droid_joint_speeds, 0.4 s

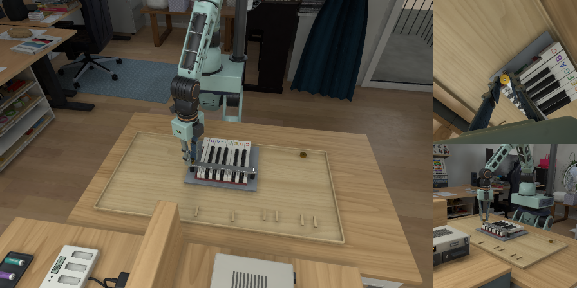R joints -23 36 -25 109 23 40 100, 498 24 88, 0 0 -100, -90 44 0, 25. Torso joints 320. Base. Camera 1160 209 779, -73 -10 -68, -15 99 0

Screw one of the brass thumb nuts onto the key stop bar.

[-0.37, 0.14, -0.49, 0.00, 0.47, 0.14, 1.72, 1.00, 0.000, 0.000, 0.000, 0.000]
